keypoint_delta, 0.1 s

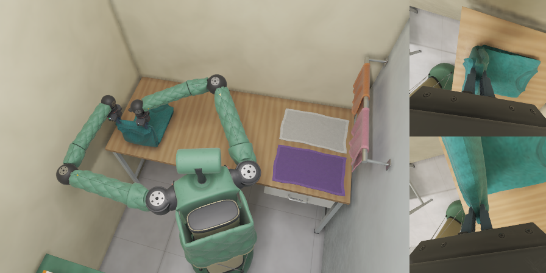R -546 1627 1143, 0 100 0, 26 0 97, 11. L -741 1627 1195, 0 100 0, 26 0 97, 11. Base. Camera 2698, -8 84 54, 100 10 0

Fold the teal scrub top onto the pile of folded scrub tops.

R506507518502500506499500496 L505507518499501497501501505 B500500500
